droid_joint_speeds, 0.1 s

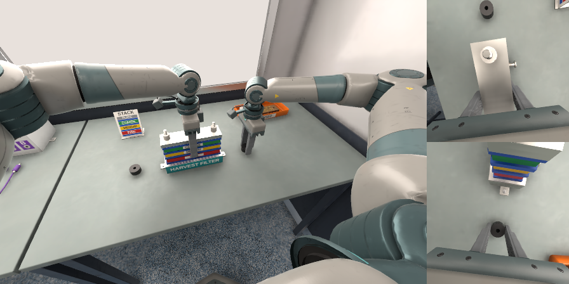R joints 97 66 -104 117 -91 82 -28, 516 -382 17, 0 0 -100, 98 -19 0, 38. L joints 103 -6 -102 80 105 -79 -18, 561 -164 73, 0 0 -100, 98 -19 0, 59. Torso joints 589. Base. Head -26 43. Camera 131 -40 519, 65 -32 -69, -44 -90 0

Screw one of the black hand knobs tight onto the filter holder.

[-0.01, -0.01, 0.00, -0.03, 0.00, -0.01, -0.02, 0.78, 0.00, -0.03, -0.09, -0.04, 0.05, 0.07, -0.04, 0.34, -0.005, 0.000, 0.000, 0.00, 0.00, 0.00]
